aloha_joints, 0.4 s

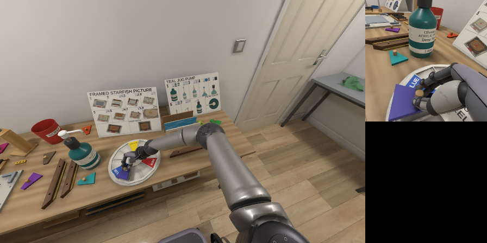R joints 88 11 54 75 -16 -11 -16, 493 165 72, -39 53 -76, 84 54 -5, 8, tips 12 28 105, 21 48 106, 5 49 105, -8 32 49. Torso joints 805. Base. Camera 129 -24 700, 67 -21 -71, -30 -95 0
[1.531, 0.189, 0.944, 1.315, -0.287, -0.186, -0.277, 0.10, 0.012, 0.028, 0.105, 0.021, 0.048, 0.106, 0.005, 0.049, 0.105, -0.008, 0.032, 0.049, 0.805, 0.000, 0.000, 0.000]

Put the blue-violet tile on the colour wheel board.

[1.451, 0.165, 0.970, 1.239, -0.301, -0.196, -0.316, 0.00, 0.014, 0.036, 0.103, 0.020, 0.044, 0.105, 0.005, 0.048, 0.104, -0.008, 0.032, 0.050, 0.805, 0.000, 0.000, 0.000]
